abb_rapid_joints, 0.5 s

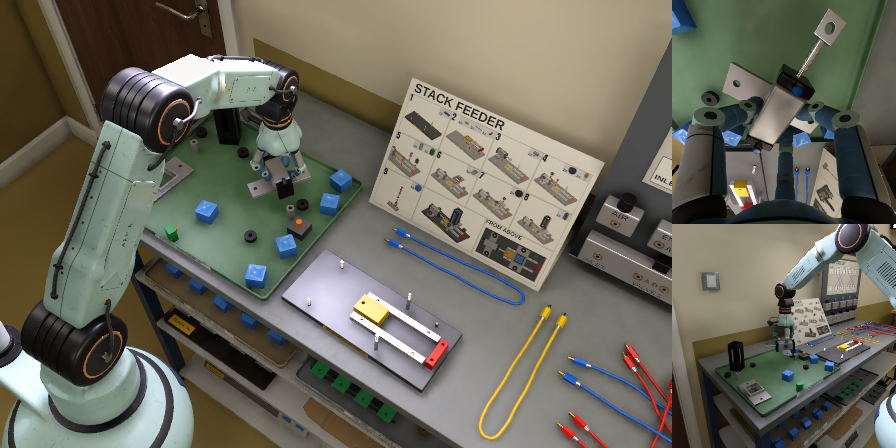R joints -4 34 87 0 54 36, 554 39 1001, 0 0 -100, 85 -53 0, 33, tips 0 -34 147, 17 12 144, -15 12 144. Torso joints 310. Base. Camera -181 -621 2104, 49 35 -80, 57 -82 -1
MoveAbsJ [-4.0,33.9,87.0,-0.2,53.8,36.0], vmax, fine, tool0;
g_MoveTo 33.3;
Set_thumb [0.0,-34.1,147.2];
Set_index [16.8,12.0,143.7];
Set_middle [-15.2,11.9,143.7];
Set_torso [309.9];
Set_base [0.0,0.0,0.0];

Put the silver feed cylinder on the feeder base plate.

MoveAbsJ [2.8,27.4,98.3,0.4,49.1,72.9], vmax, fine, tool0;
g_MoveTo 18.6;
Set_thumb [0.0,-11.3,138.3];
Set_index [18.0,-2.1,140.9];
Set_middle [-15.4,-4.1,139.9];
